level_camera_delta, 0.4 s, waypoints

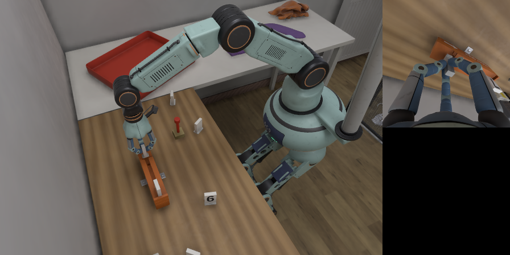R -196 779 595, 4 100 -6, 39 -7 -92, 7, tips 0 -8 146, 12 6 147, -12 6 146. Base. Camera 879, -2 75 66, 100 3 0

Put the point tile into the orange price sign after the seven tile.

R500507500500500500493t500504498i494497497m506497497 B500500500
